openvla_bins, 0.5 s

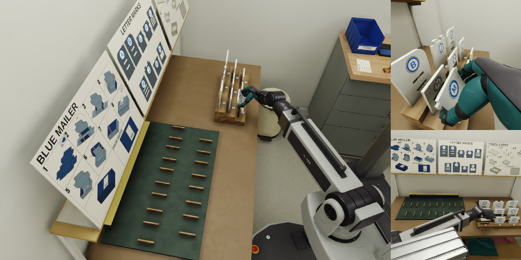R 227 -155 1503, -65 37 66, 19 -77 61, 81, tips 15 1 122, 21 98 121, 4 95 123, -12 95 119, -28 94 102. Base. Camera 1139, 3 -67 -75

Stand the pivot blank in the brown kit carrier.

125 134 146 133 113 142 181 128 128 128 128 128 128 128 128 128 128 128 128 128 128 128 128 128 128
